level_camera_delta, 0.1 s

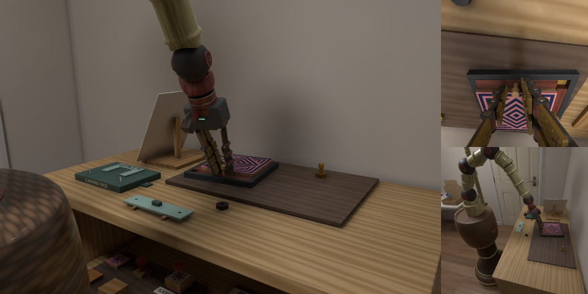R 2 260 874, 23 92 32, -89 6 46, 25. Base. Camera 319, 0 24 97, 100 1 0

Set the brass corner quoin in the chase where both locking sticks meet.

R501484500500500500500 B500500500
